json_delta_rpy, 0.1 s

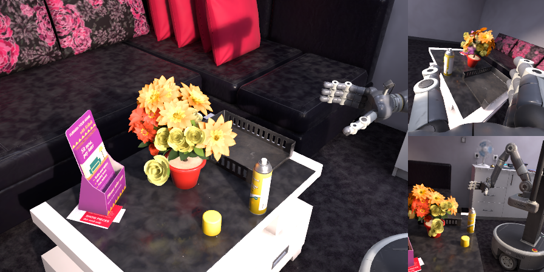R 385 356 724, -10 99 -7, 96 12 24, 152, tips 0 -92 176, 30 90 178, 0 90 178, -30 90 178. Camera -694 863 1325, 84 -6 -54, -5 -100 3

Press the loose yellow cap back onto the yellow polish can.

{"arm": {"position": {"x": 0.1, "y": 0.0, "z": -9.4}}}
